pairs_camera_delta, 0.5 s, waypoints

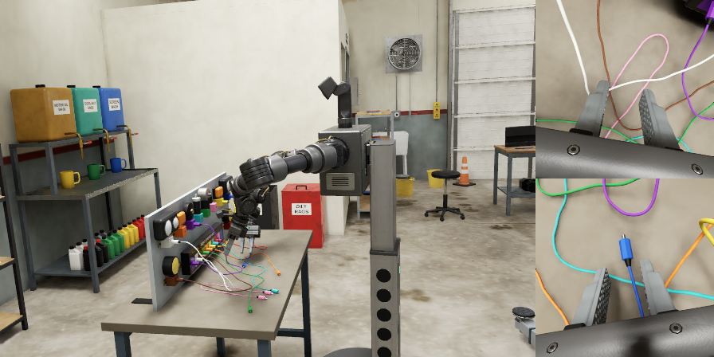R -101 343 2227, -8 89 -44, -98 2 22, 33. L -162 288 1883, -37 91 19, 7 -17 98, 33. Base. Camera 1584, -5 -98 -17

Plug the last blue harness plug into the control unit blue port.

R: position x=-7 y=+53 z=-27 rotation rx=+0.5 ry=+0.7 rz=+0.0 grip=-6 | L: position x=+0 y=+0 z=+0 | base forward=+0 left=+0 turn_left=+0.0
